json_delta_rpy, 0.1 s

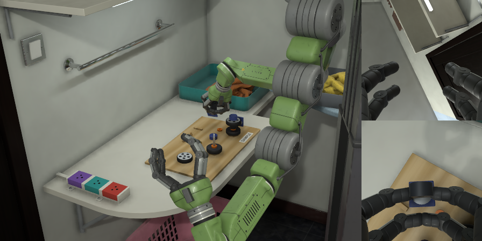R 383 -399 854, 27 -44 -86, -96 -19 -21, 17, tips 18 -16 131, 18 17 131, -18 5 131, -18 -5 130. L 409 450 1153, 43 -53 73, 89 11 -45, 61, tips 19 39 147, 18 -39 147, -18 -39 147, -18 39 147. Base. Camera 233 1407 1697, 14 -89 -44, -99 -14 -4

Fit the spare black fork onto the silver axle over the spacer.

{"right": {"position": {"x": -1.2, "y": 7.0, "z": 1.7}, "rotation": {"roll": 0.8, "pitch": -2.4, "yaw": -7.1}, "grip": 0.02, "thumb": {"thumb_x": 0.3, "thumb_y": 0.5, "thumb_z": -0.9}, "index": {"index_x": 0.0, "index_y": -1.0, "index_z": -1.0}, "middle": {"middle_x": 0.0, "middle_y": -1.0, "middle_z": -1.1}, "ring": {"ring_x": 0.0, "ring_y": 1.0, "ring_z": -1.0}}}
